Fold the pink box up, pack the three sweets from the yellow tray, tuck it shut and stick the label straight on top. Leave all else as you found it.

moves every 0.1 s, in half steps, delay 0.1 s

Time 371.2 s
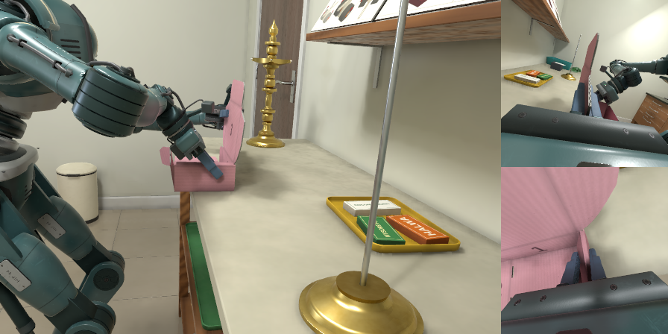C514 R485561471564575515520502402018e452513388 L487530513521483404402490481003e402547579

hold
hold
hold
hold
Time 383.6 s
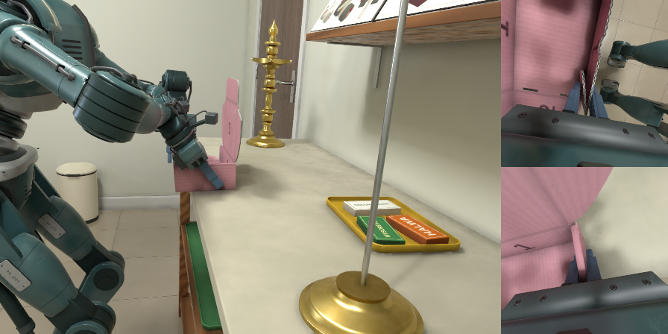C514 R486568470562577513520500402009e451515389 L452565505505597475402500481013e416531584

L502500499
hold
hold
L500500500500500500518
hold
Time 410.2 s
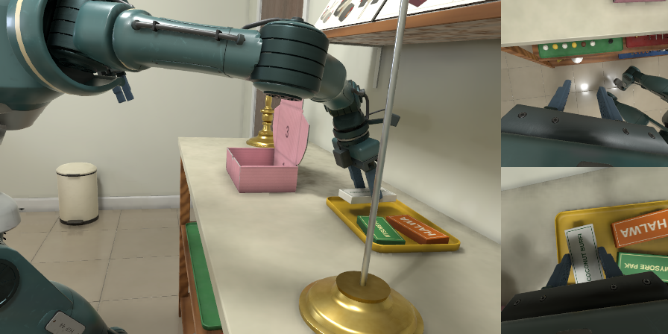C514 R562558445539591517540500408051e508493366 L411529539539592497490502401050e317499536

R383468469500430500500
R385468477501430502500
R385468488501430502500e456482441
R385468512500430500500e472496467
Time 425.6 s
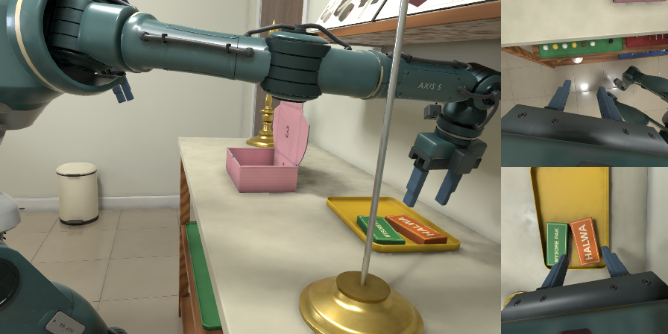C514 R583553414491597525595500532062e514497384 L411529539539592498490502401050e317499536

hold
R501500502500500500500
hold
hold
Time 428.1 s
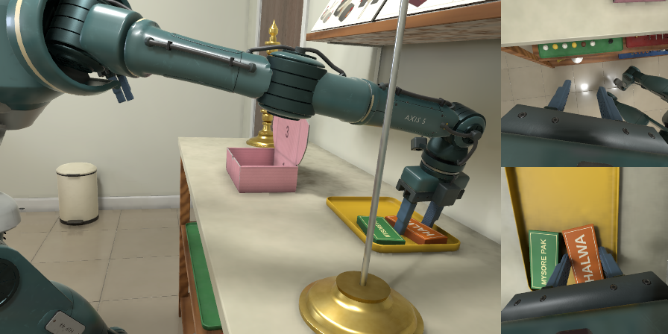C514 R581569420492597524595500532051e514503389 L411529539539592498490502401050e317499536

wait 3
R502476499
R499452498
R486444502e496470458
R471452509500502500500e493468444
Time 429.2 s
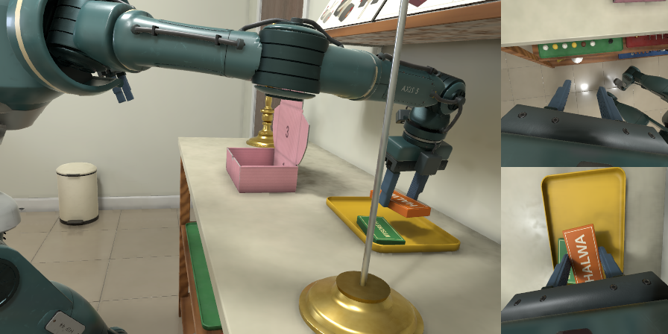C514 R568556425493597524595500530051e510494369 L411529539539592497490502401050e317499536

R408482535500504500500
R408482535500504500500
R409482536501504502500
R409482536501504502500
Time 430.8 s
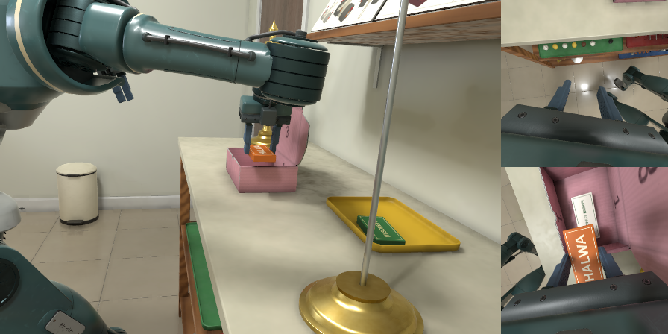C514 R507548481495597525598501518051e515501396 L411529539539592498490502401050e317499536

R485506575
R493502529
hold
R501500497502500499500
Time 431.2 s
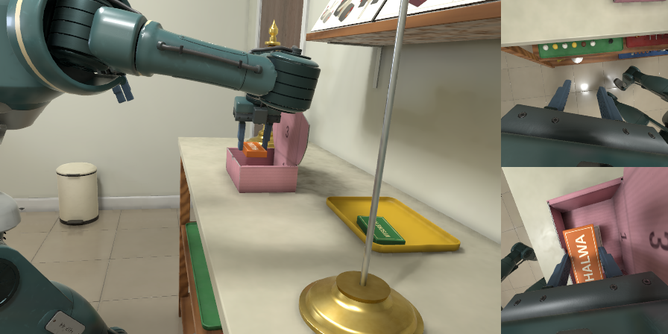C514 R504549494495597525598501518051e515503406 L411529539539592498490502401050e317499536

hold
R502500499
R512524501
R522552505
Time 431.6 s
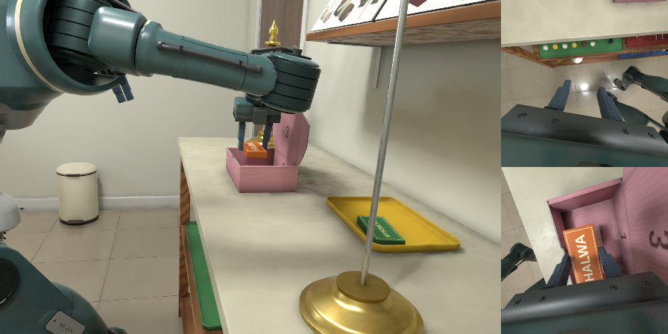C514 R505550494495596526598500518051e515504405 L411529539539592498490502401050e317499536

R522564505
R514558502
R504542500
R500528500
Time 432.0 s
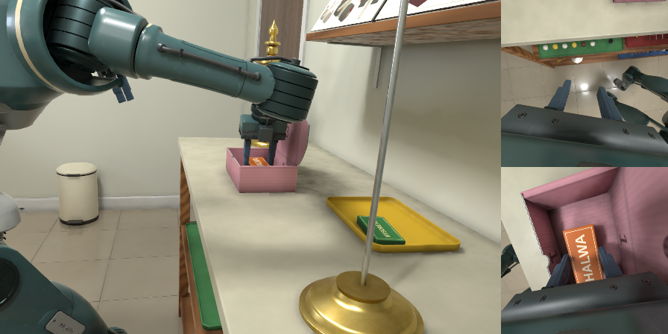C514 R509563494495597525598500518051e514508406 L411529539539592498490502401050e316499536

R500514500
hold
hold
R500500500
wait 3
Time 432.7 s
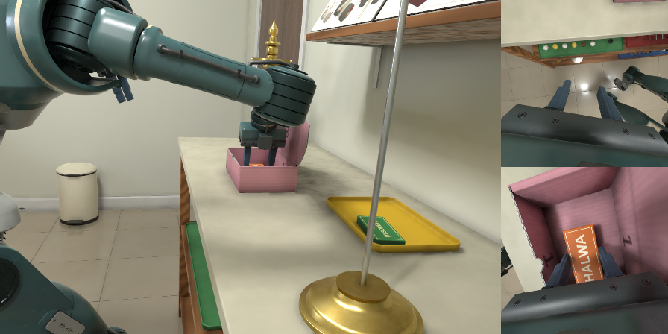C514 R509565495495597526598500518051e514509406 L411529539539592498490502401050e316499536

R500502500500500500515
hold
hold
hold
R500490500
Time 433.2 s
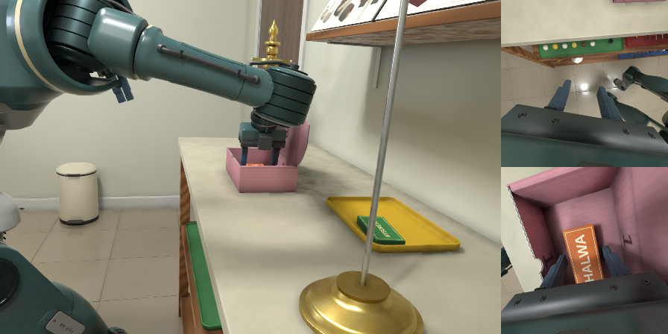C514 R509565495495597526598500518066e514509406 L411529539539592498490502401050e317499536

R495462498
R490434491
R491432471
R499444448
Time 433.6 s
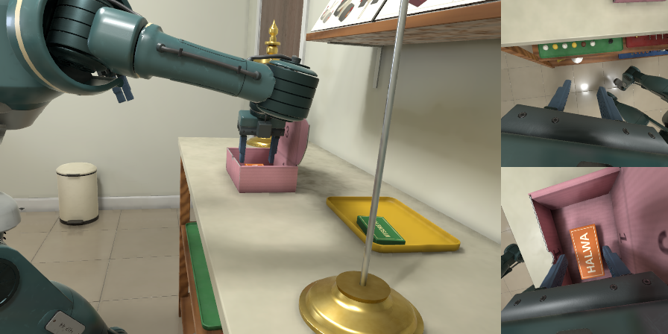C514 R507554492495596526598500518066e515505403 L411529539539592498490502401050e317499536

R507464418
R513476398
R516482388
R520486388498502501500
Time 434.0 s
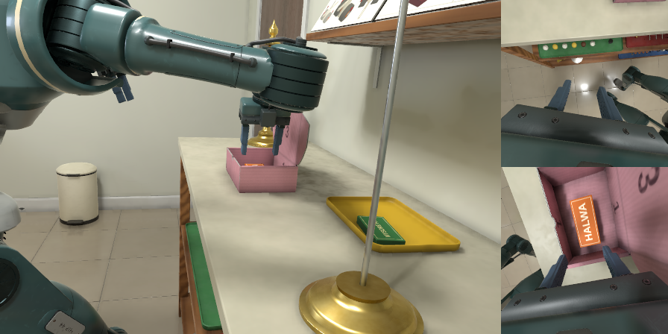C514 R509547471495596526598500518066e514499382 L411529539539592497490502401050e316499536

R532492391498504501500
R546498396500506500500
R557502402500506500500
R565506410500506500500
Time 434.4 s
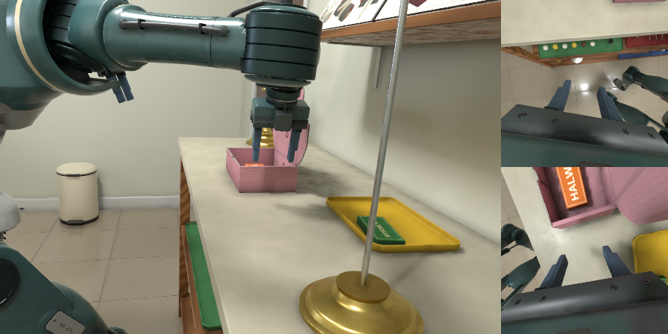C514 R518546449497596526599500514066e506490361 L411529539539592497490502401050e316499536

R579508421501508502500
R589510430501508502500
R593514434500506500500
R594514436500506500500
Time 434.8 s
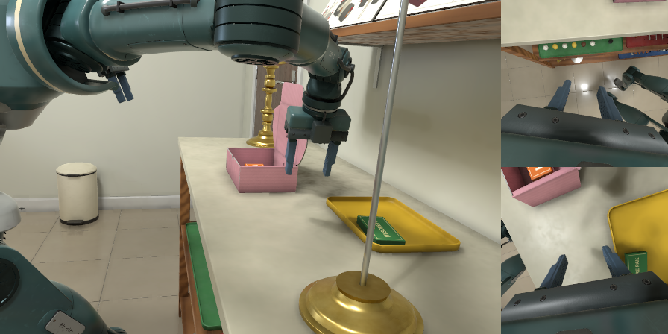C514 R536548432497596527600500509066e501485353 L411529539539592498490502401050e316499536

R594512436500508500500
R594512436499508498500
R594512436499508498500
R586512442500506500500
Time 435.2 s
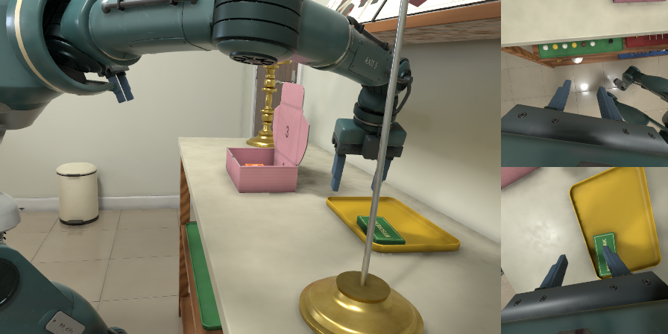C514 R557551418499596527600500503066e502486355 L411529539539592498490502401050e316499536

R550508465
R517502488
hold
hold
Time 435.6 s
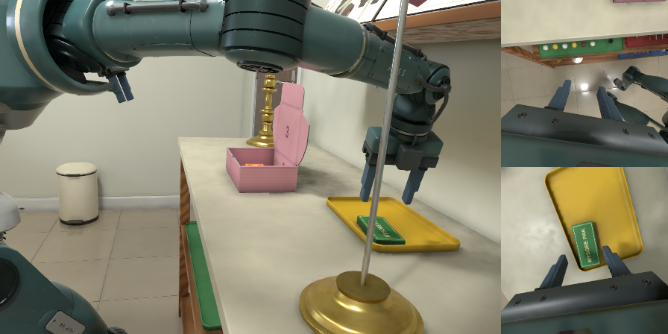C514 R563552413499596527600500502066e503487357 L411529539539592498490502401050e316499536

R504524509
R509546516
R509552516
R506542513
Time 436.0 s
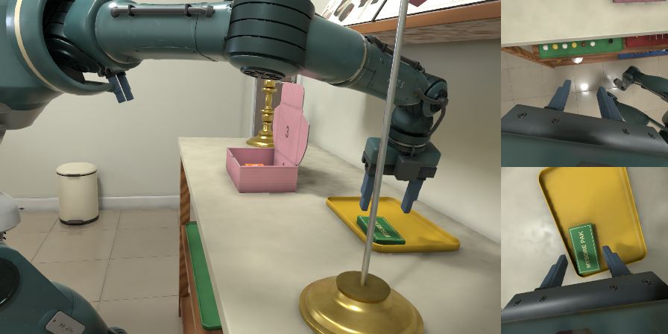C514 R565559415499596527600500502066e505490360 L411529539539592498490502401050e317499536

R500532511
R499526507
R501522506
R500516504
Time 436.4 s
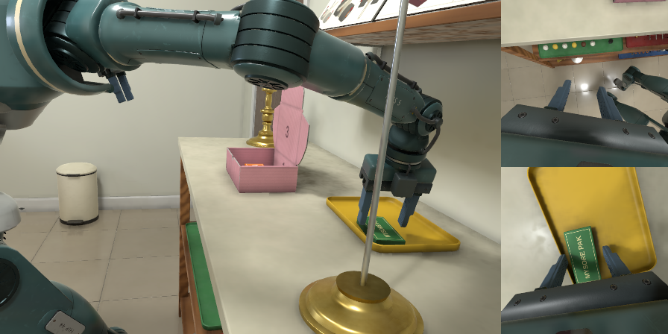C514 R565565417499596527600500502066e506492362 L411529539539592498490502401050e317499536

R499508503
hold
R500500500
hold
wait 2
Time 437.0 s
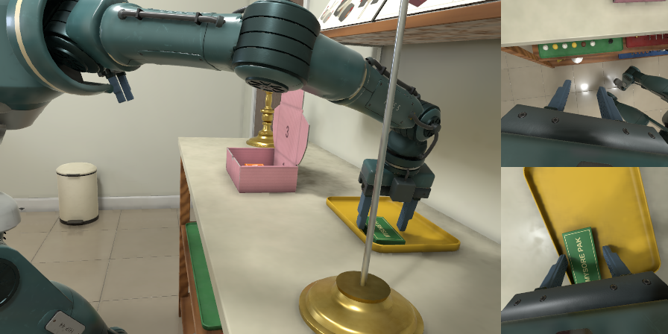C514 R565566417499596527600500502066e506492362 L411529539539592498490502401050e317499536

R504506500
R509510500
R507510501
hold
hold
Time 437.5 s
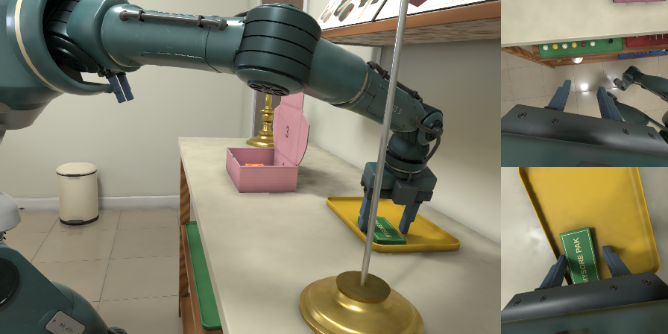C514 R566568418499596527600500502066e507493364 L411529539539592498490502401050e317499536

hold
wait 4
R499500498502500499497
hold
hold
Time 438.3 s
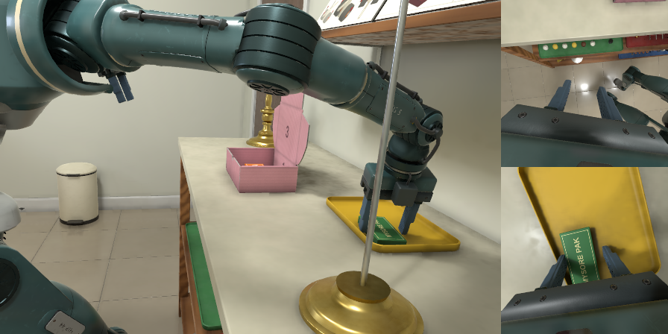C514 R566568417500596528600500502063e507493363 L411529539539592498490502401050e317499536

R501500502500500500497
hold
R500500500500500500497
R500500500
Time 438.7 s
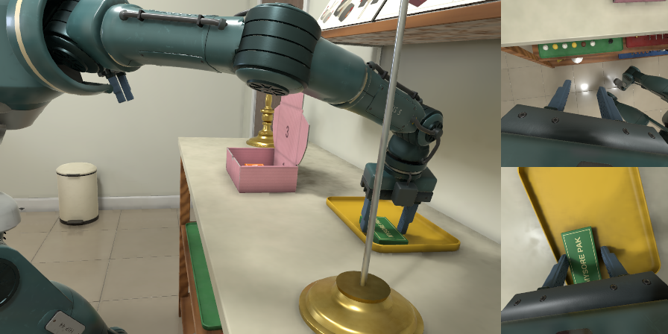C514 R566568417500596528600500502057e507493363 L411529539539592498490502401050e317499536

R500500500500500500497
hold
R500500500500500500497
hold
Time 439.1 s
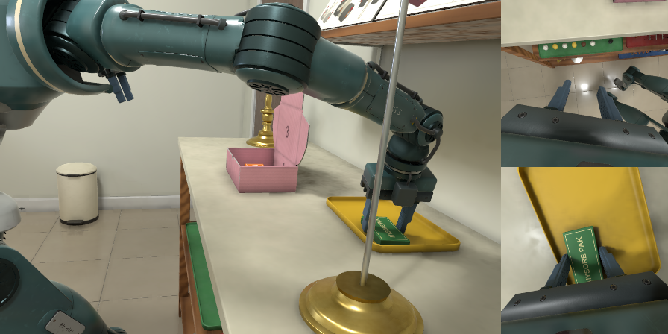C514 R566568417500596528600500502052e507493363 L411529539539592498490502401050e317499536

R500500500500500500497
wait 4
R501476497
R499452498
R487444506500498500500
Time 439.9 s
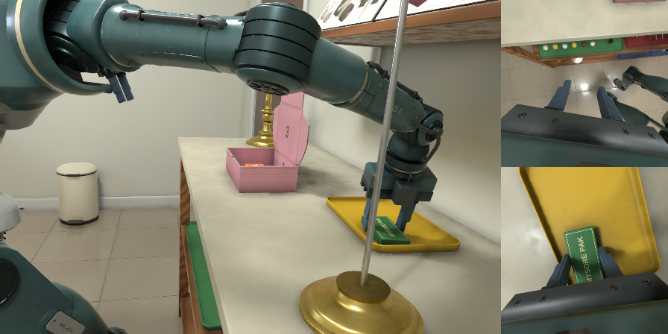C514 R566565417500596528600500502051e506492362 L411529539539592498490502401050e317499536

R473452512
R449464527500496500500
R426474540500494500500
R416478546500494500500
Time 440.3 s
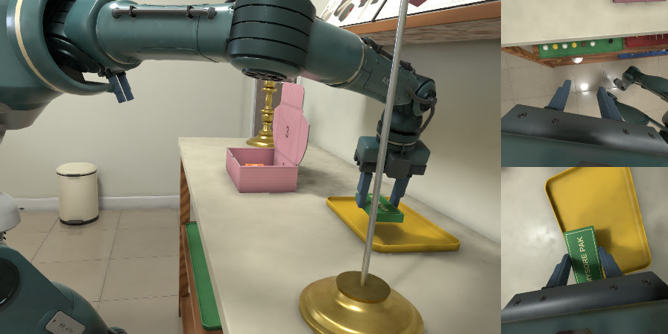C514 R558556422499596528600500505051e503487357 L411529539539592498490502401050e317499536

R416478548500494500500
R416480548500494500500
R416480546501494502500
R416478546501494502500
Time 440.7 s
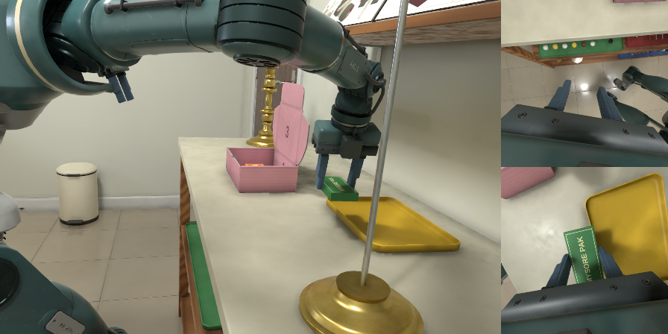C514 R540551432498596528600499509051e501485355 L411529539539592498490502401050e317499536

R416478548
R421480553500494500500
R423484558498492501500
R434490578500494500500
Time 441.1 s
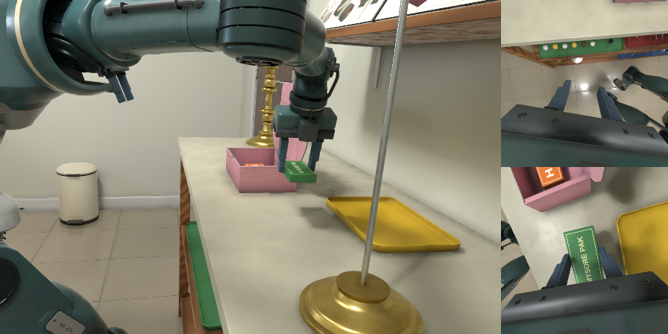C514 R522547444497596527599499513051e504488358 L411529539539592498490502401050e317499536

R445498597501494502500
R455502605501494502500e541554598
R463504609500496500500
R468506611
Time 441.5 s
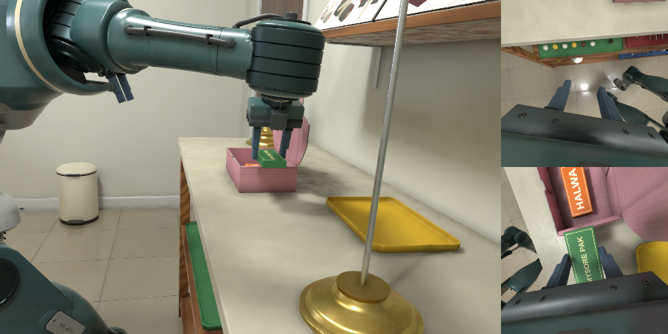C514 R511546465495596527599500517051e512499378 L411529539539592498490502401050e317499536

R474510613
R478510613
R479510606
R486506566
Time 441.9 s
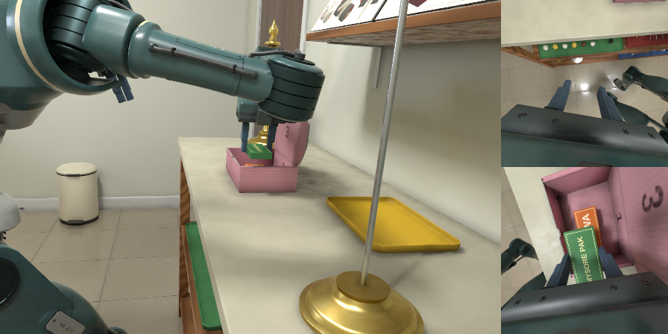C514 R505549489495596527598500518051e514507403 L411529539539592498490502401050e317499536

R495502522
hold
hold
hold
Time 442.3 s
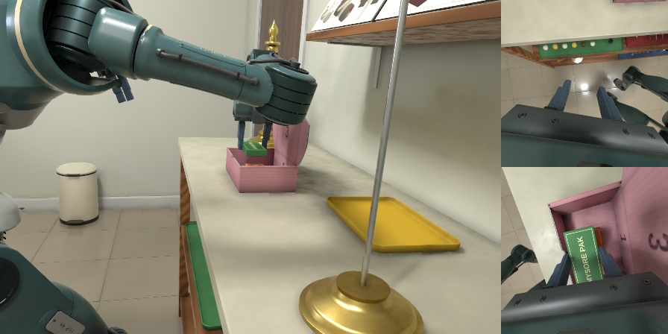C514 R504549495495596527598500517051e514508406 L411529539539592498490502401050e317499536

hold
R513524501
R524548505
R520550506
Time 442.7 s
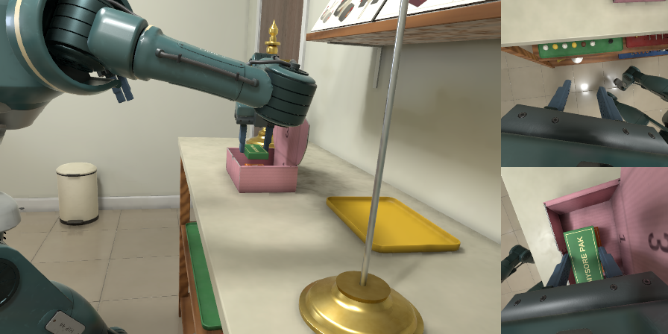C514 R507554495495596527598500518051e513509406 L411529539539592498490502401050e316499536

R511536504e499504498
R504524500
R502518499
R500512500
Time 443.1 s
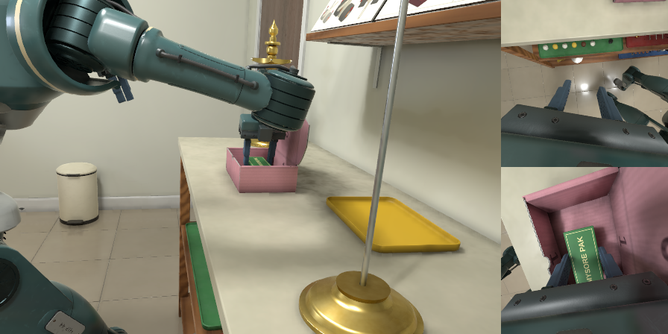C514 R509561495495596527598500518051e513511406 L411529539539592498490502401050e316499536

R500504500
hold
hold
R500500500
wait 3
R500500500500500500513
hold
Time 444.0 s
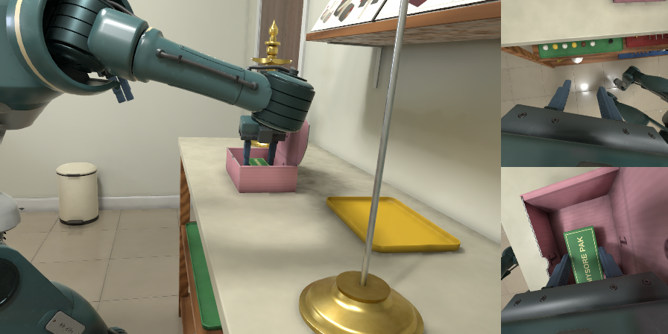C514 R509561495495596527598500518052e513511406 L411529539539592498490502401050e317499536

hold
hold
R497488499
R488456499
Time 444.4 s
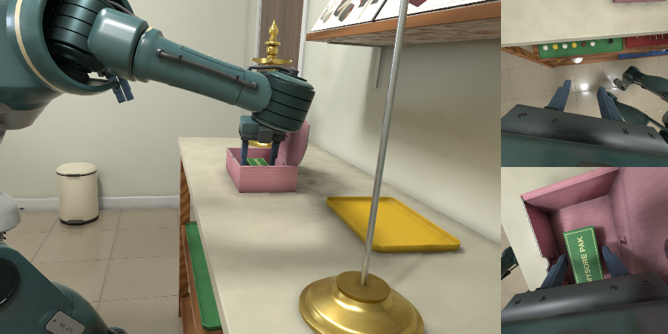C514 R508560495495596527598500518064e513510406 L411529539539592498490502401050e317499536

R479432487504508500500
R470434458517532499500
R464446435528552499500
R462450425532560499500
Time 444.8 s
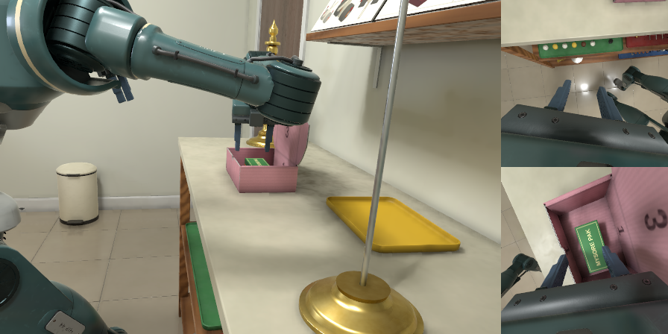C514 R502546487503592538600498496064e514506393 L411529539539592497490502401050e317499536

R468442442530548498500
R484418488522518495500
R500414520514494492500
R502450519
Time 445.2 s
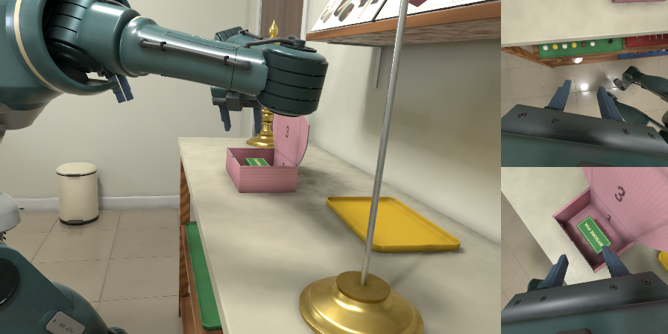C514 R498530482515584553598496478064e514501384 L411529539539592497490502401050e316499536

R501486506
hold
hold
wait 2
B500501495
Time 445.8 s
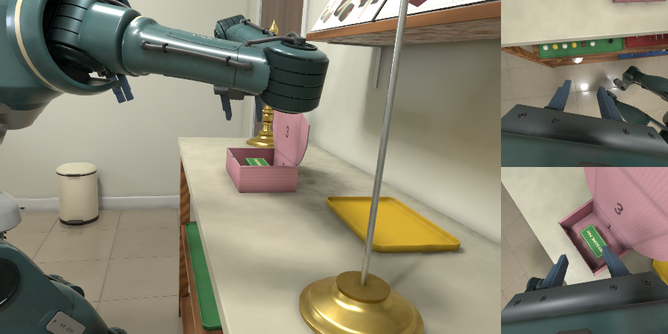C514 R498529483514584553598496479064e514500385 L411529539539592498490502401050e317499536

B501504486
B502507474
B503510462
B504512451
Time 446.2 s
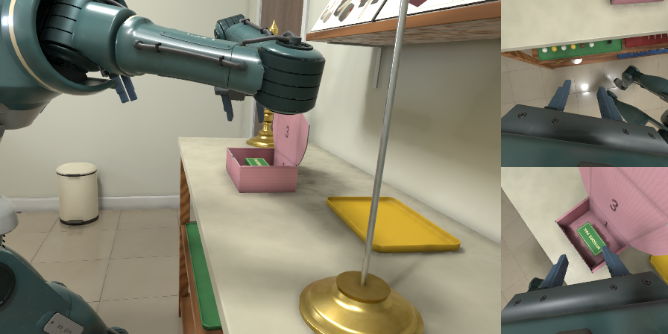C514 R500529478517584552597496474064e509500378 L416529539539592495484502401050e323499542

B505514442
B505516434
B505518429
B506519425
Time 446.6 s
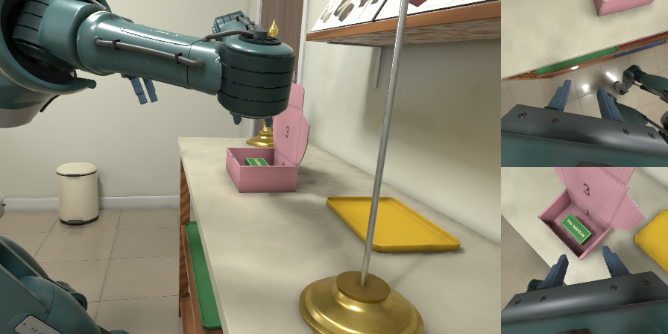C514 R505529462527584548590496457064e494500360 L433529536537592488467502406050e343499558

B507519423
B507519422
R500500500 B506519424
B506518428
